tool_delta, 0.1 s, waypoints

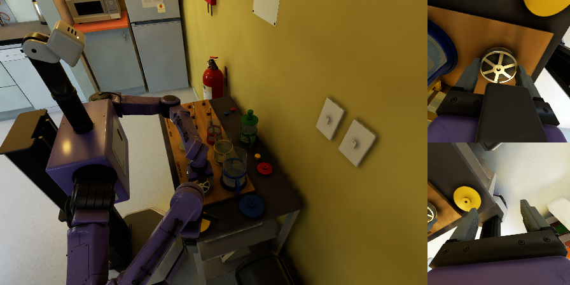R -81 701 293, 0 100 0, -6 0 -100, 81. L -76 786 543, 0 100 0, -96 0 -30, 71. Base. Camera 818, -2 70 71, 100 3 0

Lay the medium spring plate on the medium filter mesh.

R500499500 L500500508500501499497 B500500499
